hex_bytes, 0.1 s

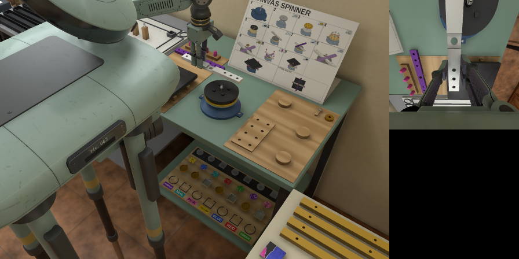R 12 700 1048, 0 100 1, -61 1 -79, 25. Base. Camera 836, -1 71 70, 100 1 0

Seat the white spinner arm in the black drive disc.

8D7862806800800800DF0800800800
